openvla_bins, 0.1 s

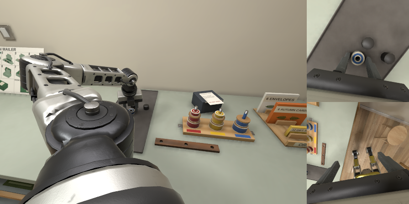R 328 33 86, 0 84 54, 36 50 -78, 110. L -117 40 733, -6 69 72, 97 -12 20, 45. Base. Head 69 33. Camera 454, 0 -84 -54

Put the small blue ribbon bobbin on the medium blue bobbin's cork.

128 128 128 128 128 128 255 128 128 128 128 128 128 74 128 128 128 128 128
